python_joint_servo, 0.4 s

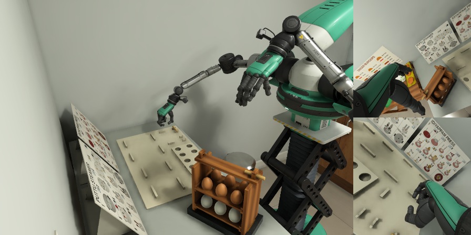R joints 34 83 -55 74 107 -31 -27, 463 -569 92, 0 0 -100, 100 7 0, 12, tips 17 28 107, 18 66 108, 6 43 74, -10 40 66, -21 39 60. L joints 97 37 -51 107 69 -113 56, 457 125 512, 0 0 -100, -100 0 0, 96, tips 15 12 123, 21 -106 124, 4 -106 125, -13 -107 122, -28 -104 102. Torso joints 329. Base. Camera 1014 705 829, -39 -80 -44, -89 46 -4
right.servo_j([0.601, 1.444, -0.957, 1.296, 1.875, -0.548, -0.471])
right.gripper.move(0.012)
right.move_thumb(0.017, 0.028, 0.107)
right.move_index(0.018, 0.066, 0.108)
right.move_middle(0.006, 0.043, 0.074)
right.move_ring(-0.010, 0.040, 0.066)
right.move_little(-0.021, 0.039, 0.060)
left.servo_j([1.692, 0.652, -0.892, 1.864, 1.204, -1.966, 0.983])
left.gripper.move(0.096)
left.move_thumb(0.015, 0.012, 0.123)
left.move_index(0.021, -0.106, 0.124)
left.move_middle(0.004, -0.106, 0.125)
left.move_ring(-0.013, -0.107, 0.122)
left.move_little(-0.028, -0.104, 0.102)
torso.move(0.329)
base.move(0.000, 0.000, 0.000)

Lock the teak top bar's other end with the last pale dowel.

right.servo_j([0.601, 1.445, -0.957, 1.300, 1.872, -0.547, -0.467])
right.move_middle(0.006, 0.044, 0.074)
right.move_ring(-0.010, 0.041, 0.065)
left.servo_j([1.691, 0.654, -0.891, 1.864, 1.204, -1.965, 0.981])
base.move(0.000, 0.000, -0.132)
